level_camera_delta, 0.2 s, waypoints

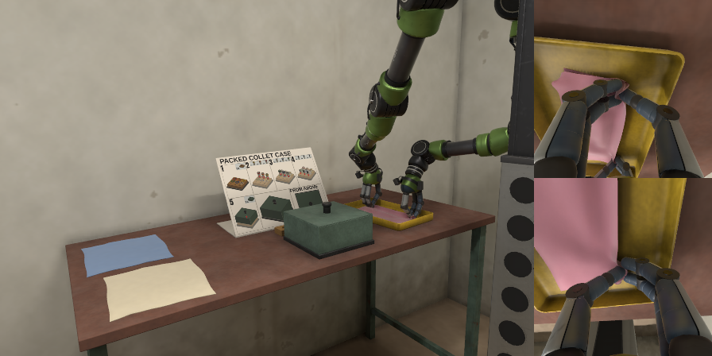R 522 450 1411, 3 100 1, 84 -3 54, 0, tips 0 -5 142, 12 6 145, -12 7 145. L 417 451 1575, -3 100 -2, 84 3 54, 0, tips 0 3 141, 12 -9 144, -12 -7 144. Base. Camera 474, -1 20 98, 100 4 0

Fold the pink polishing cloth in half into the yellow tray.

R488490497500500500500t500519489i500485492m500484493 L488489497501500499500t500484490i500513494m500516492 B500499500
